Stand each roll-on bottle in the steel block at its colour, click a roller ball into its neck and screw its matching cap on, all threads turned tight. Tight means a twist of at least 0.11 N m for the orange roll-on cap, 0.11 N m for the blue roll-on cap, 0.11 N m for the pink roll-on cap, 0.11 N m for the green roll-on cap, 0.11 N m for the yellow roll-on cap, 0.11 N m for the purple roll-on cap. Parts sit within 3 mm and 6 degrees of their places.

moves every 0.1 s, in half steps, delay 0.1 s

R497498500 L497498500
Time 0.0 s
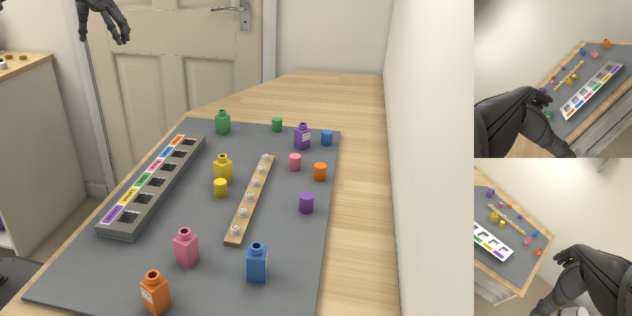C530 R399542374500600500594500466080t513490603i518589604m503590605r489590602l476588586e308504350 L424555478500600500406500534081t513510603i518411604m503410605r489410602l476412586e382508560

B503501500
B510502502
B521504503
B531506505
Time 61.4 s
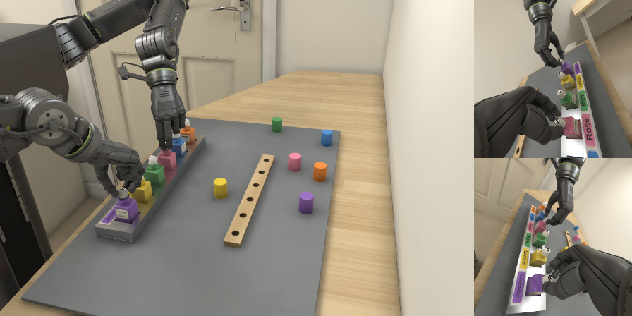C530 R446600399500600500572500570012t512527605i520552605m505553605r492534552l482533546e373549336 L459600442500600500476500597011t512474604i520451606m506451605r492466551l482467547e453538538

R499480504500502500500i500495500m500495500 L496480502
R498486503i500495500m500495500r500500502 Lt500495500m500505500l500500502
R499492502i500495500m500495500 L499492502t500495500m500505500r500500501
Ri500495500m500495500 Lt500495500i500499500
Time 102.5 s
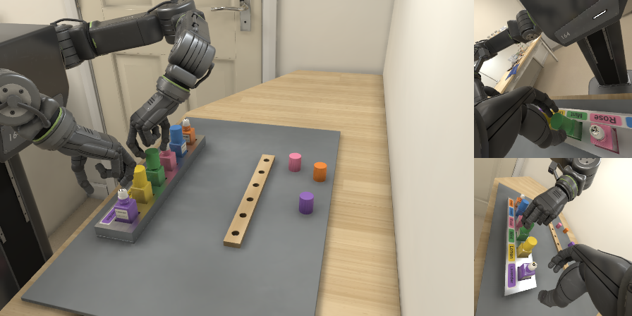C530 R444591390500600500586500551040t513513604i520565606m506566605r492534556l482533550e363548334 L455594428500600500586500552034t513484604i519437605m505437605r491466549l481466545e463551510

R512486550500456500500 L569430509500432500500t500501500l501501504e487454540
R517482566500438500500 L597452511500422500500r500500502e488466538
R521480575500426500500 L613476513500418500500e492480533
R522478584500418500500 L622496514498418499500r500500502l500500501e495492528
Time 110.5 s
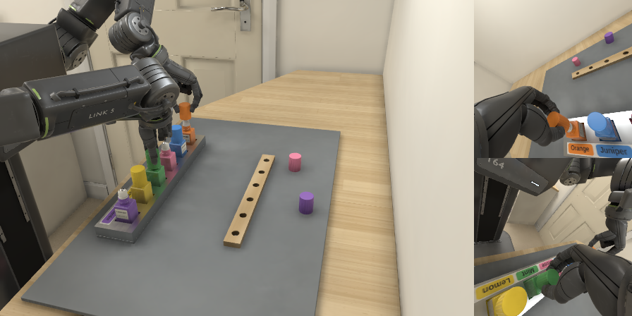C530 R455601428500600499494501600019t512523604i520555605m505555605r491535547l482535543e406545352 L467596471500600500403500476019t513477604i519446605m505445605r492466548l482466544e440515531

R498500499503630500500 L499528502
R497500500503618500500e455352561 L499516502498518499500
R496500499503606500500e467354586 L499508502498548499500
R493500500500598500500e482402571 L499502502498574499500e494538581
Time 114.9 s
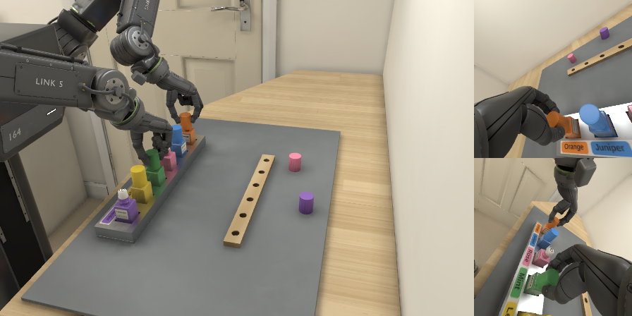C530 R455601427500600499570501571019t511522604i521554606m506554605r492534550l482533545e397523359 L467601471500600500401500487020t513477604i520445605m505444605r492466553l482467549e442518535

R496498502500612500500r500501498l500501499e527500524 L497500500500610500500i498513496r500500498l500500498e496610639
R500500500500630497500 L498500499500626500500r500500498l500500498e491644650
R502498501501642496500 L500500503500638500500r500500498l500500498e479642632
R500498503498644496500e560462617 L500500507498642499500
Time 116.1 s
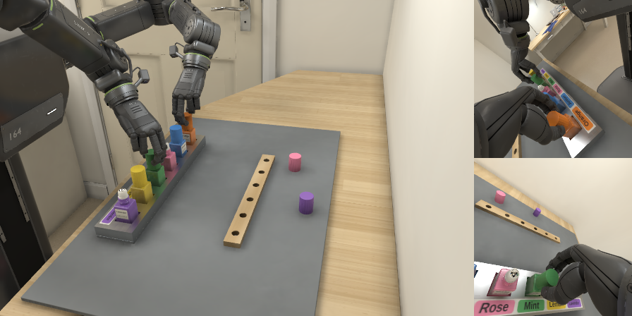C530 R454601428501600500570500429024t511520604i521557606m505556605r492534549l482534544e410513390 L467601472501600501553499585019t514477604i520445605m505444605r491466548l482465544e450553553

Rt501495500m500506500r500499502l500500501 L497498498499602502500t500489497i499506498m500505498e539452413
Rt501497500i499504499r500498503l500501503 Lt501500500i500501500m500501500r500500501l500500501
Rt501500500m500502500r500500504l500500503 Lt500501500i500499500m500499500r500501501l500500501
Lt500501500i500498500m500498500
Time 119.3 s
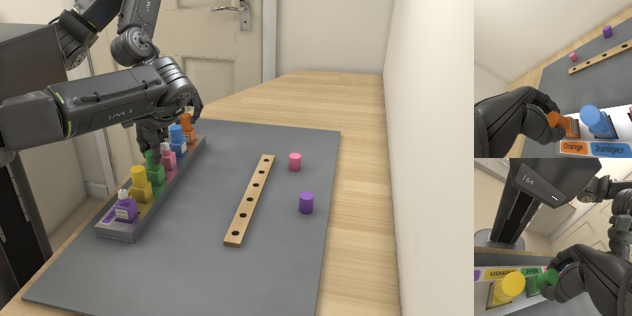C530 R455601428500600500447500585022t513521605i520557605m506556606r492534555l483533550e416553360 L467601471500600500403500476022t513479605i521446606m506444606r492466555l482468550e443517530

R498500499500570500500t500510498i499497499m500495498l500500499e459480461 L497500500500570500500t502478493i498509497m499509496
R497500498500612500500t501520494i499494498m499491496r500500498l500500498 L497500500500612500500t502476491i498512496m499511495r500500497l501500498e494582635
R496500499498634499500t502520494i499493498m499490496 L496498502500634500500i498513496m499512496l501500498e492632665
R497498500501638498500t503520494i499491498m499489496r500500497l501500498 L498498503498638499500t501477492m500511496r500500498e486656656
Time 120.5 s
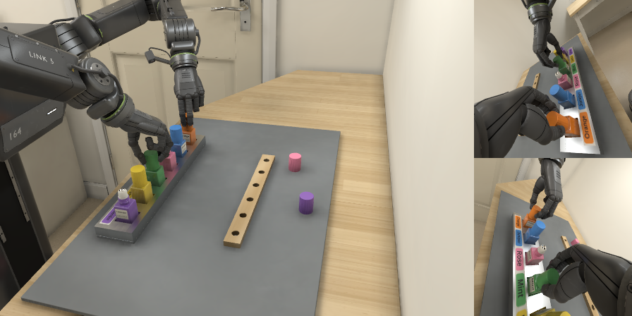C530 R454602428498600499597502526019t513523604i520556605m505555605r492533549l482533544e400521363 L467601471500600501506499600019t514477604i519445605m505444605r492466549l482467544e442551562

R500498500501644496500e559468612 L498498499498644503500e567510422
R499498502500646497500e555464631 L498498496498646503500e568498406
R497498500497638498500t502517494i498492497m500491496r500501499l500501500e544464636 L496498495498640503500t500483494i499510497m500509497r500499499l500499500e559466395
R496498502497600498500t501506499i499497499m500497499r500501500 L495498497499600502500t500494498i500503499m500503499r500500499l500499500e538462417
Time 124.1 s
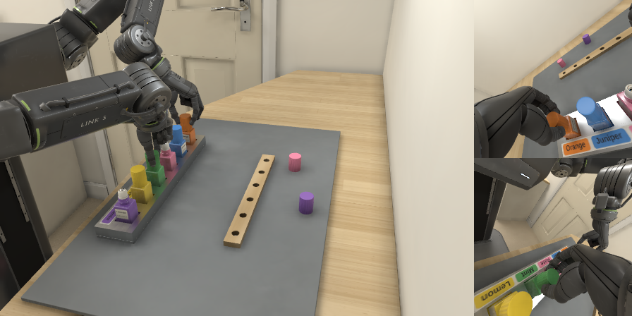C530 R455602428500600500487500599019t513523604i521555605m504554605r492533549l482534544e409553353 L466602471499600500401499517019t513478604i520446605m505445605r492466549l482467545e443529547

L501500506498644499500
Rr499501499l500501499 L501500506498644499500
L502498501497642498500r499499499l500499499e489566541
L503498500494640498500
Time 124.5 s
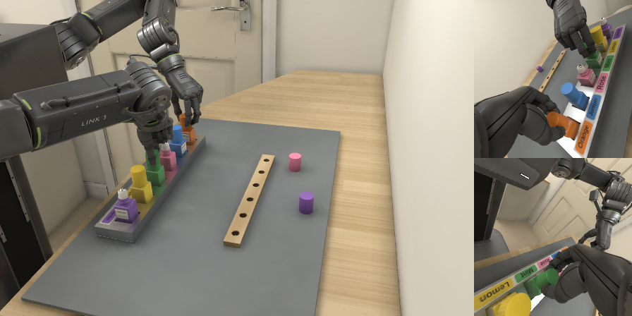C530 R455602428500600500487500599019t513523604i521555605m506555605r492535548l482535543e409553353 L466602471499600503446497584019t514478604i520446605m505445605r492465548l482466543e439545563

L503500500494640501500
Rr500501499 L500500500494644501500
L500498497496646502500e562522436
L498498496496642502500e565510421
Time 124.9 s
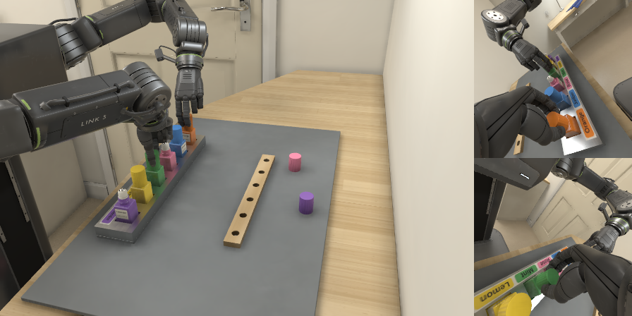C530 R455602428500600500487500599019t513523604i521555605m506555605r491535547l482535543e409553353 L467602472501600502523498597019t514478604i520446605m505445605r491465547l482465543e445552559

L498498496496634502500
L495500497499622502500t500481494i498510497m500508497r500499500e552478407
L497498498499586502500t500493498i499504499m500503499e534466426
L497498498502542501500t500501500i500499500m500499500r500501500
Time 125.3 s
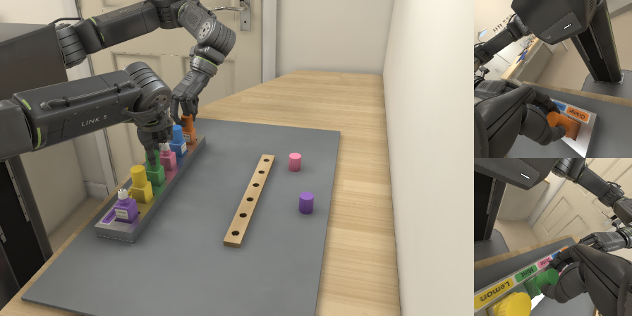C530 R455602428500600500487500599019t513523604i521555605m506555605r491536547l482535543e409552353 L467602471500600500583500555020t514478604i520446606m505445605r491464547l482465543e454549545

L497498500500474500500t500501500m500499500r500501500
L499498502500416500500t500501500i500498500m500498500e464488555
L498498503500378500500t500502500i500498500m500498500
L498498503500362500500t500504500i500494500m500495500r500500501l500500501
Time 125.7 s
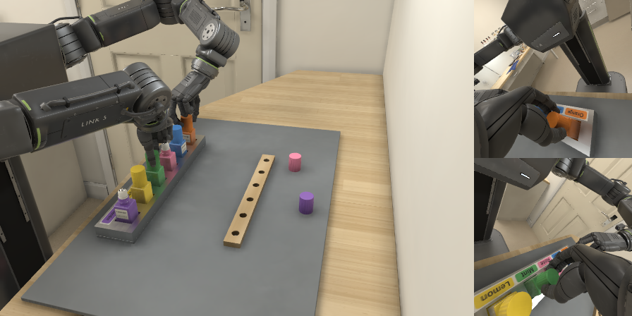C530 R455602428500600500487500599019t513523604i521555605m506555605r491536547l482535543e409553353 L467602471500600500573500568024t514480604i520444606m505443605r492465547l482465543e450547551

L497498500500358500500t499504500i500493500m500493500r500500503l500501503
L496498499497356500500m500495500r500501503l501503503e443496565
L495496497496360499500m500499500r500501506l500501503
L494496498496366499500e473496525
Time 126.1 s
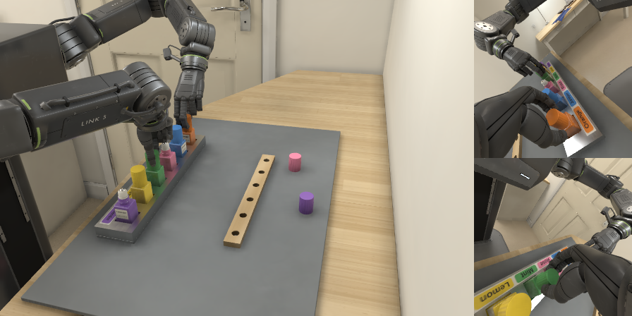C530 R455602428500600500487500599019t513523604i521555605m506555605r491536547l482535543e409553353 L467602472500600502500498600035t513484604i520437606m505437605r492466550l482467545e440545562

L495496497497366498500l500500501e497498500
L498496496497360498500r500500502l500500501
L501494496498356496500i500501500l500500501
L501494496498356496500t500499500i500502500m500501500l501501503e550438403
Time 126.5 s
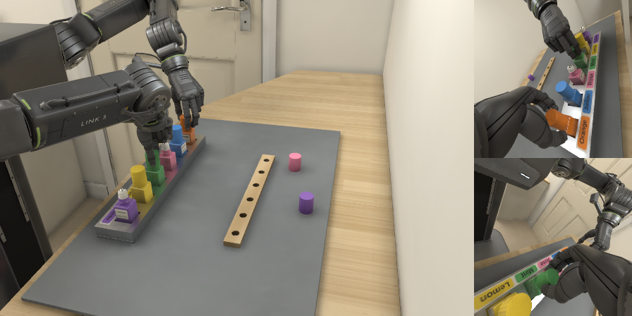C530 R455602428500600500487500599019t513523604i521555605m506555605r491536547l482535543e409553353 L466602472498600502429498570035t513484604i520437606m505438605r492466555l482467547e441543560

L501494496499388494500t500495500i500506500m500505500e542434408
L501496498499434494500i500506500
Lt500495500i500507500m500505500
Lt500496500i500507500m500505500
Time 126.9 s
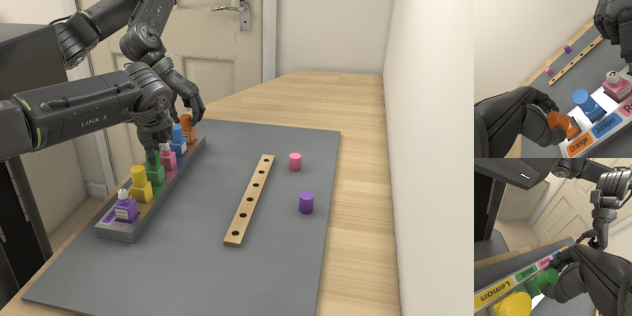C530 R455602428500600500487500599019t513523604i521555605m506555605r491536547l482535543e409553353 L467602471500600500402500520026t513480605i520443606m505442605r492466555l482468550e446535549

Lt500498500i500507500m500505500
Li500503499m500501500
Lt500489497i499506497m500504498r500500499l500499499
Lt501479493i498510496m500507496r500500497l500500498
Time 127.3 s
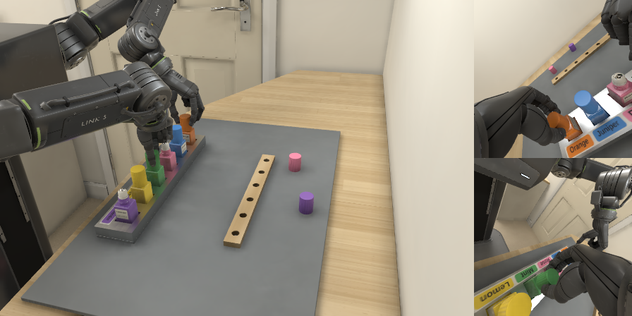C530 R455602428500600500487500599019t513523604i521555605m506555605r491536547l482535543e409553353 L467602471501600500402501518022t513480605i521446606m505445606r492466555l482468550e446535548

Lt502475491i498513495m500510495
Ll501500498
Lt503477492i497514496m500511496r500500498l501499498
R497498500500512500500 L497498500500510500500r500500498
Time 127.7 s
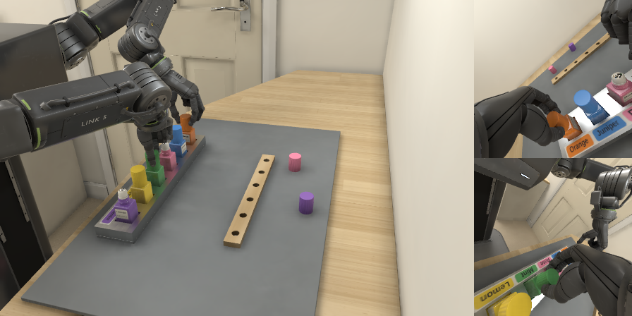C530 R455602428500600500487500599019t513523604i521555605m506555605r491536547l482535543e409553353 L467602471500600500402500518019t513477604i521446605m506445605r492466552l483467547e446535548

R497498500500526500500 L497498500500526500500m499511496r500500498l500500498
R497498500500538500500 L497498500500538500500
R497498500500544500500 L497498500500546500500i498514495r500500498l500500498e480516540
R498498499500548500500 L497498500500548500500
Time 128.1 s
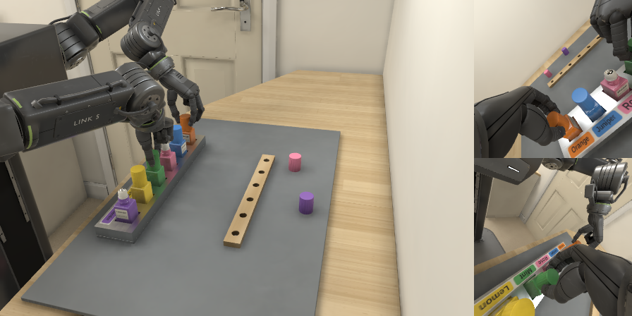C530 R455602428500600500505500600019t512523604i521555605m506555605r491536547l482535543e406551351 L467602471500600500407500536019t514478604i520446606m505446605r492466550l482467545e444537553

R498498499500548500500t504524491i497488496 L497498500500548500500
R497498500500548500500 L497500500500546500500m500510496r500499498l500499499
R496498499500546500500e479466495 L500500500500546500500
R496498499500546500500 L500498500500546500500e488534531
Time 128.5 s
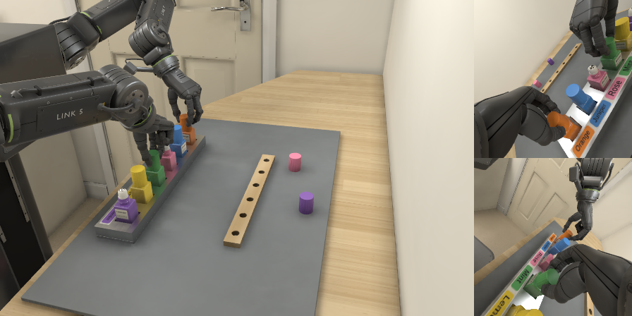C530 R455602428500600500532500595019t513523604i520555605m506555605r491536547l482535543e402546349 L467602471500600500420500560019t514478604i521446606m505446605r492466548l482466543e441540559

R497498500500546500500 L499498502500548500500
R497498500500548500500 L497500500500548500500
R497498500500548500500e490452515 L499500502500548500500
R497498498500548500500 L497500500500548500500
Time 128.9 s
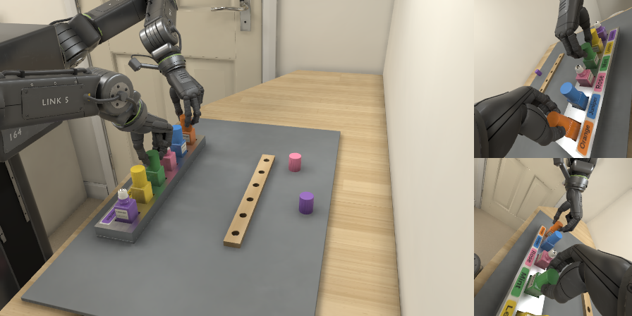C530 R454602428500600500557500582019t513523604i520555605m506555605r491536547l482535543e399539350 L467602471500600500439500579019t514478604i521446606m505446605r492466548l482466543e439545563

R498498499500548500500 L499498502500546500500
R497498500500548500500 L497498500498546499500
R497500500500548500500 L498500499498548499500
R497500500500548500500e503472519 L498500499500548500500
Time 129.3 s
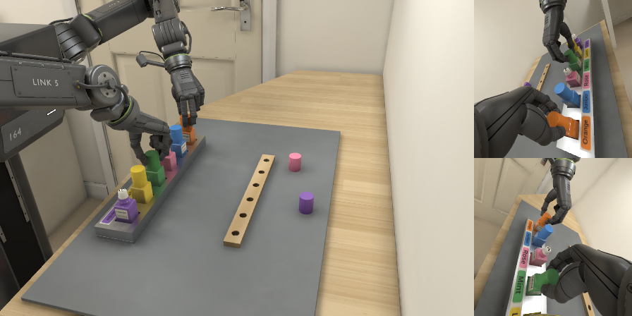C530 R454602428500600500577500564019t513523604i520555605m506555605r491536547l482535543e399533353 L467602471500600500463500593019t514478604i521446606m505446605r492466548l482466543e439547564

R497498500500548500500 L498500499500548500500
R497498500500548500500 L498498499500548500500
R498498499500548500500 L499498502500548500500
R497498500501548498500 L499498502500548500500e516504484
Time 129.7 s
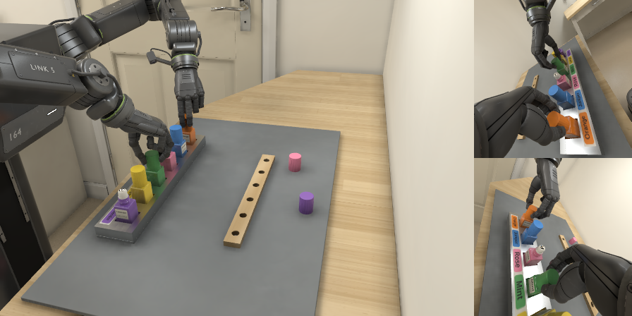C530 R454602428499600500591501540019t512523604i520555605m506555605r491536547l482535543e400530356 L467602471500600500490500599019t515478604i521446606m505446605r492466548l482466543e440549563

R497498500501548498500 L497500500500548500500t499476492m500509497r499499499l500499499
R497498500500548500500 L498500499500548500500
R498498499500548500500 L498500499500548500500
R498498499498548499500e522482535 L497500500500548500500
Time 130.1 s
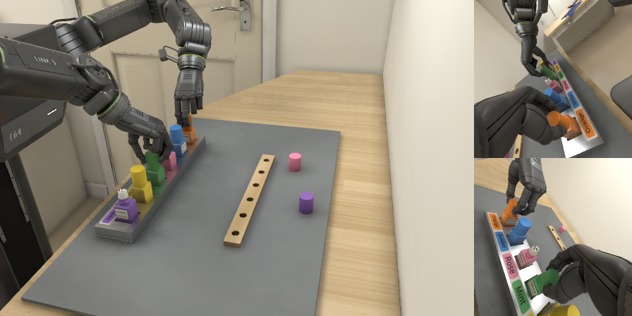C530 R454602428500600501599500514019t510523604i520555605m506555606r491536547l482535543e403528360 L467602471499600500517500599019t516477604i521446606m504446605r491465547l482465542e443550561

R498498499498546499500 L497498500501548498500t496478492i497515495m501509496r500499500
R496498499500540500500 L497498500500540500500
R496498499500530500500t509523491 L498500499500530500500
R496498499500522500500t511523491 L498498499500522500500
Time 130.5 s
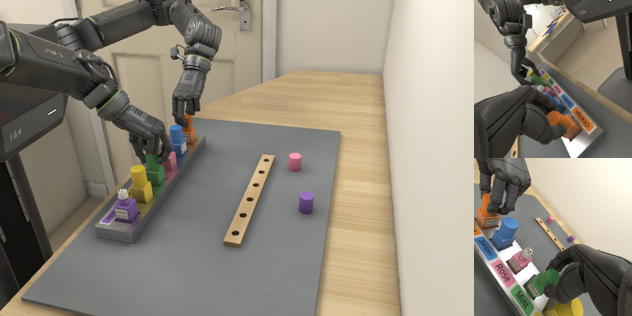C530 R454602428500600501600500490018t508524604i520555605m506555606r491536547l482535543e406526365 L467602471499600500540500592019t517477604i520445606m505446605r491464547l482465542e446552557

R497498500500518500500 L497498500501518498500t494478492m500509496
R497498500500518500500 L497498500501518498500
R497498500500498500500 L498498499500498500500t492478492
Rt512523491m498487494
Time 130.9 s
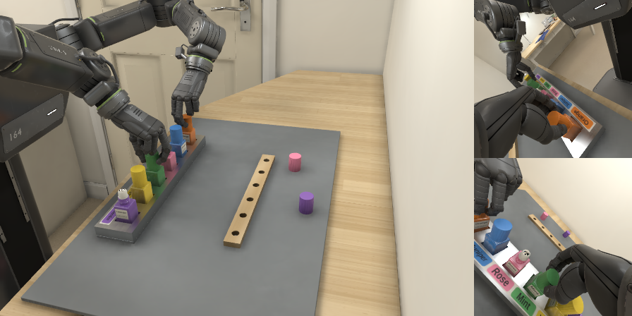C530 R454602428500600501598500483018t508524604i520555605m506555606r491536547l482535543e407525367 L467602471500600500547500588019t517477604i520445606m505446605r491464547l482465542e447552556

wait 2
Lt492478491
Rt509518494i498490497m500491496 Lt494483494i499511496m500507497
R498498499500500500500t503506499i499497499m500497499 Lt498494499i500504499m500502499
Rt500499500i500501500m500501500 L497498500500498497500t500501500i500499500m500499500
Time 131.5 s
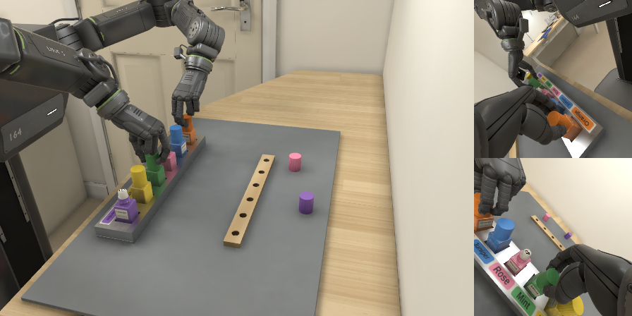C530 R454602428500600500599500487019t509523604i520555605m505555605r491536547l482535543e407526366 L467602471499600500543500590019t516477604i521446606m504446605r491464547l482465542e447552557

R498498499500496500500t500499500i500501500m500501500 L497498500500496497500t500501500i499499500m500499500
R497498500500494500500t501499500i500502500m500502500 L497496500501494498500t499502500i499498500m500498500
R497488500t501498500i500502500m500502500 L497486500t499502500i499498500m500498500
R498472499t501495500i500505500m500505500r500499501l500499501 L498472499500494500500t499505500i500494500m500494500r500501501l500501501
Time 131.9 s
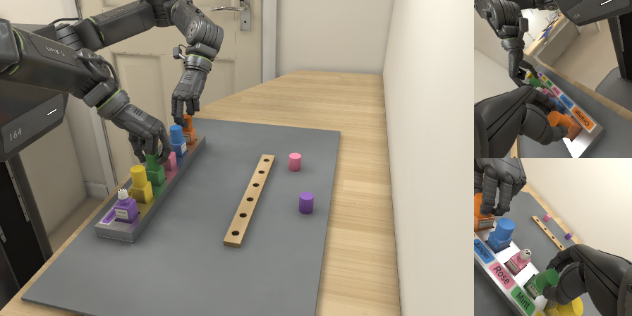C530 R454602428500600500599500489023t509521604i521558605m505557605r491536547l482535543e406526365 L467602471500600500541500591024t517480605i520443606m504444605r491464547l482465542e446552557

R504446498500498500500t502494500i500506500m500506500r500498503l500500502 L505446496500484500500t498506500i500493499m501492500l501502502
R515426496500496500500r500499505l500499503e469470495 L516426491500468500500t497504500i500495499m501494500r500501505l500501503e490466500
R545426488500494500500t502498500i499502500l501498505 L543428481500454500500r500501504l500501503e496458488
R575442479500494500500r500500502 L572446470500444500500t498500500l500501505
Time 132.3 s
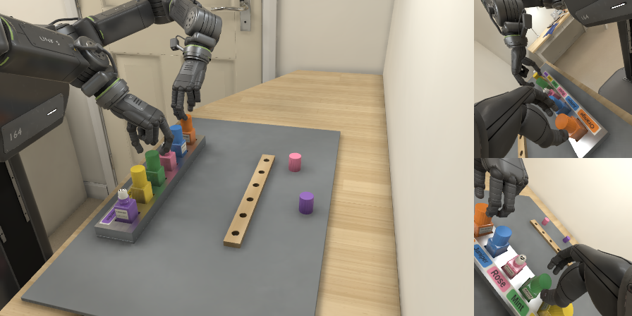C530 R456593427500600500600500491035t511515604i521564605m505563605r491534551l482534545e402522364 L469593470500600500530500595036t514485605i520436605m505436605r491465550l482466545e445547557

R608476471500494500500r500500502l500500502 L605484458500436500500r500500502
R629508466500492500500l500500502e542538510 L626514449500428500500l501500503
R640530464498492499500r500500502e556548517 L635538446500422500500i500501500r500500502
R641540462500492497500e562556523 L638546445500420497500
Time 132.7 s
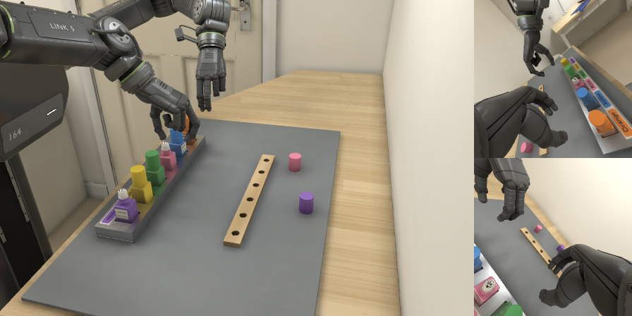C530 R474589423499600500600501495036t512515604i520564605m505563605r491534553l482533549e407527365 L486590463499600501493499600037t513485605i520436605m505436605r491466553l482467549e450543548

R640542464500492497500r500500502e565562529 L638550445501420496500r500500502
R641544462500492497500e567570537 L638552445501420496500
R643546463500492497500e568578545 L631550448501424496500
R643546463501492496500e569586555 L622546451499428494500
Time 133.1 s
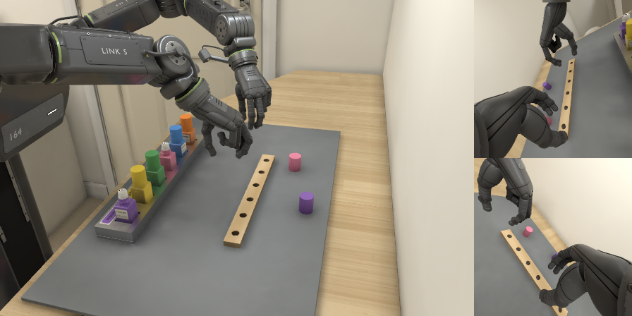C530 R498596417498600500600502500036t512515604i520564605m505563605r492534555l482533550e418537371 L509599454498600501449498586036t513485605i520437605m505436605r492466555l482467550e457541531

R635542467501492496500e568590567 L602540459499440494500e530522397
R624538469501492496500 L580536466500450497500e525534412
R602534476 L552532478500466497500
R580534480500496497500 L528528488500478497500
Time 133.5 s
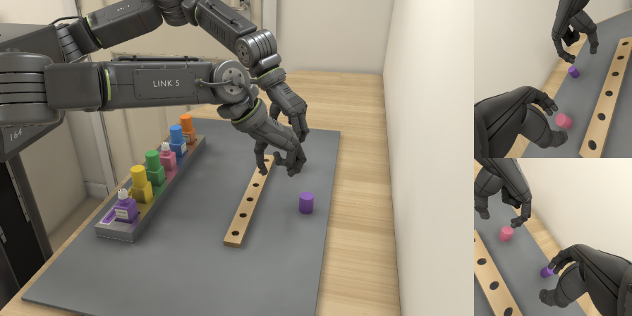C530 R521603411499600501600501505036t512515604i520564605m505563605r492534555l482533550e429552383 L526605447499600500423499564036t513485605i520437605m505436605r492466555l482467550e461545516

R548532487 L511518495
R525528493
R507518497
L496500499
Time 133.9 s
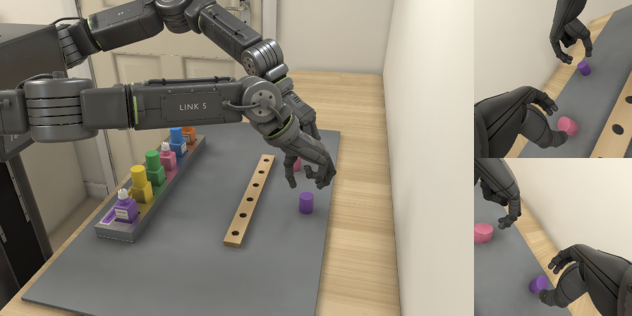C530 R530608408499600501600501506036t512515604i520564605m505563605r492534555l482533550e433560392 L529608446500600500419500559036t513485605i520437605m505436605r492466555l482467550e461546514

hold
hold
hold
hold
hold
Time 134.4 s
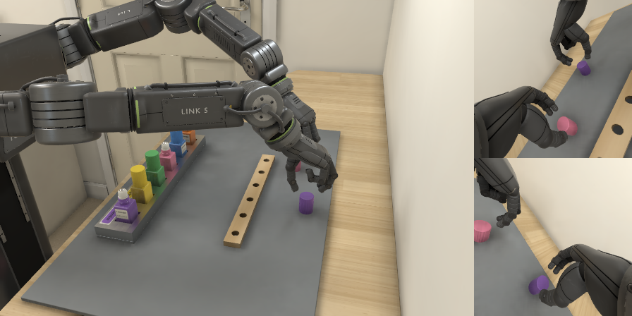C530 R530609408500600500600500506036t512515604i520564605m505563605r492534555l482533550e433560392 L529609446500600500419500559036t513485605i520437605m505436605r492466555l482467550e461546515

hold
R493498500
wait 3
R496498499
hold
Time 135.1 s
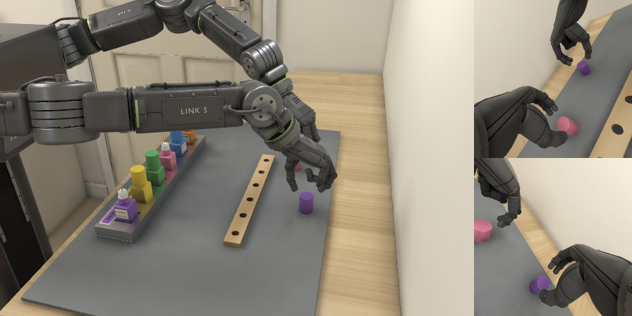C530 R530608408500600500600500506036t512515604i520564605m505563605r492534555l482533550e433560391 L529609446500600500419500559036t513485605i520437605m505436605r492466555l482467550e461546515

R496502499 L498502499
R496510499498498499500 L498510499
R494522498 L498522499
R494534498 L497532500
R494536498500500500500t501504501i500495500m500495500 L497536500t500495500i500505500m500505500
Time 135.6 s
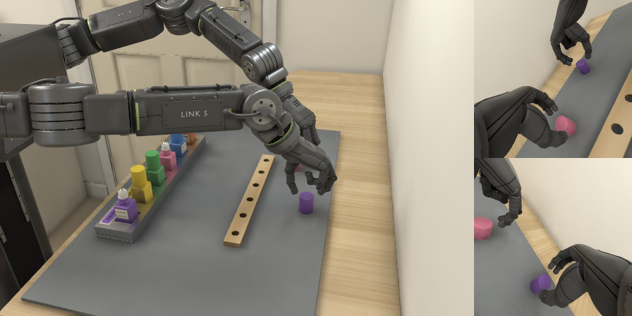C530 R530612408500600500600500507036t512515604i520564605m505563605r492534555l482533550e433561391 L529612446500600500419500559036t513485605i520437605m505436605r492466555l482467550e462547514

R496530499 L497530500
R496518499t500504500i500495500m500495500 L497520500t499495500i500505500m500505500
Rt500505500i500495500m500495500 Lt499495500i500505500m500505500
Rt500505500i500495500m500495500 Lt500495500i500505500m500505500
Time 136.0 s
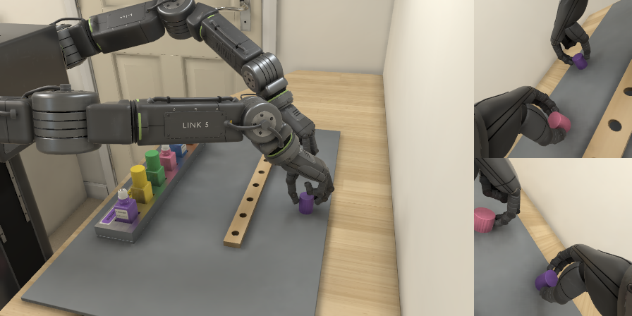C530 R530616408500600500600500507024t512520605i520557605m505557605r492534555l482533550e433564391 L529616446500600500419500559024t512479605i520443605m505442605r492466555l482467550e462549514

Rt500505500i500495500m500495500 Lt500500499i500503500m500505500
Rt500505499i500498499m500498499 Lt501495498m500502499
Rt501514496i499495498m500495497r500500498l500500499 Lt501485496i499506498m500505497r500500498l500500499
R494494501500498500500t502523492i499491497m500491495l501500498 L496492499500498500500t502476493i499509497m500508496l500500498
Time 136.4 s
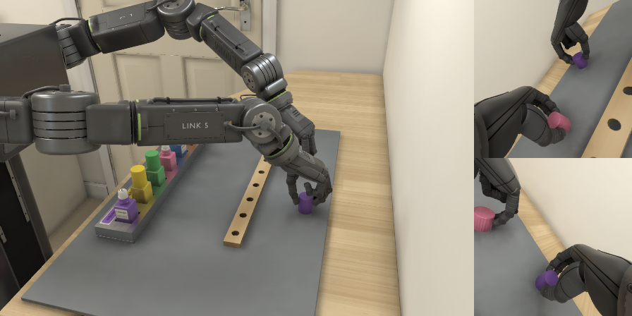C530 R529616408500600500600500507021t512522605i520556605m505555605r492534555l482533550e433564391 L529616446500600500419500559021t513478604i520445605m505445605r492466555l482467550e462550514

R493484500500492500500t503524491i498489496m500489495r500500498 L491480499500496500500t502475492i499511496m500510496r500500498e501504506
R477472498500480500500i498487496m500488495r500500498l501500498 L468466497500488500500t502477492i498512496m499511496r500500498l501500498e495482514
R453464494500464500500t502522492r500500498l500500498 L435454496500476500500r500500498l501499498e488464528
R424460491501446498500r500500498l500500498e460468397 L398446492500464500500r500500498e478438531
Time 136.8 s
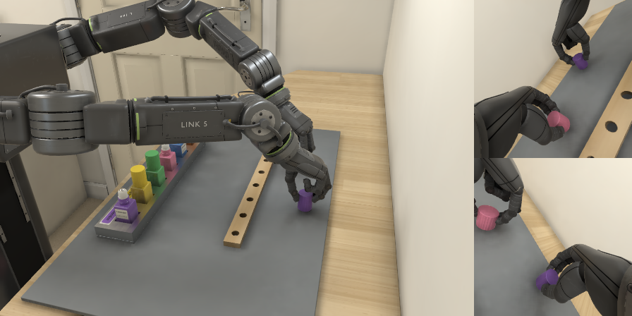C530 R527613408500600499599500516019t513523604i520555605m505555605r492534552l482533547e431561386 L525612446500600500416500554019t512477604i520445605m505445605r492466552l483467547e461546516

R397460487501430498500r500500498l500500498 L368442491500454500500r500500498l500500498e471424521
R381462485502422501500 L349440490500448500500e467416506
R375464486502416501500r500500498l500501498 L342442489500446500500r500500498l500500498e462416491
R377464485502414501500 L340442491502444501500e461420475
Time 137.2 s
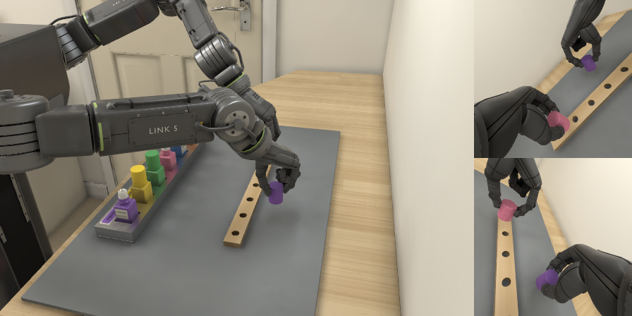C530 R509607406501600499584500555019t513523604i520555605m505555605r492534550l482533545e421558366 L502602444500600499404500529019t512477604i520445605m504445605r492466550l482467545e456533520

R377466485502414501500 L340444491502444501500e455416459
R377464485502414501500r500501498l500501499 L342444492502446501500r500499498l500499499e447414446
R375466486500414503500 L346446493502448501500e429402431
R375466486500414503500 L361458496503452502500e421410428
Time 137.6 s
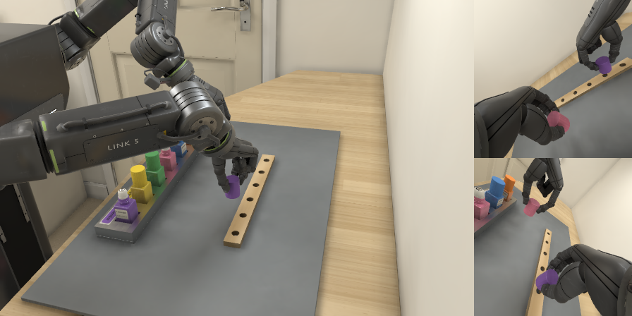C530 R489601403501600500548500588019t513523604i520555605m505555605r492535548l482535543e411559354 L476593443501600499400501498019t512477604i520445605m504445605r492465548l482466544e447518512

R377466487500414503500e462498466 L381474495503460502500e432432433
R378466486500414503500e463478472 L412492497503470502500
R380464487500414503500e466460479 L442508499500480503500
R382466488500416503500e463438484 L470514501500488503500
